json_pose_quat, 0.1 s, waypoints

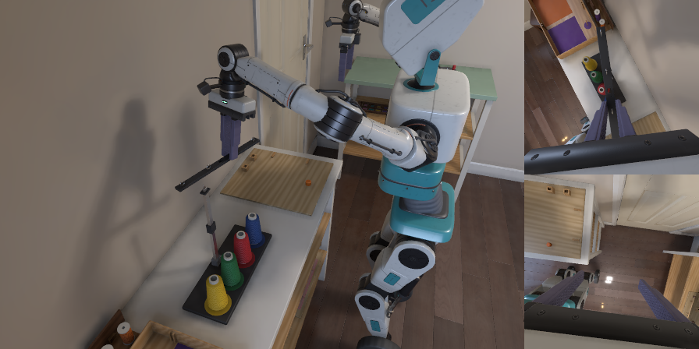R 367 -358 348, 0 0 -100, 0 -100 0, 128. L 520 408 384, 5 16 -99, 95 -31 0, 19. Base. Camera 88 1150 947, 33 -73 -60, -92 -39 -3
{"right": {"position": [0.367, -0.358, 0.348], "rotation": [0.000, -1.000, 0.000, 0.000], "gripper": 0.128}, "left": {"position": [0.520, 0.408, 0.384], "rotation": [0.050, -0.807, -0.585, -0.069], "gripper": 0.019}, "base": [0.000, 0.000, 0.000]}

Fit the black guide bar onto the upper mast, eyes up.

{"right": {"position": [0.367, -0.358, 0.347]}, "left": {"position": [0.530, 0.451, 0.383], "rotation": [0.059, -0.717, -0.691, -0.064], "gripper": 0.000}, "base": [-0.001, 0.000, 0.000]}
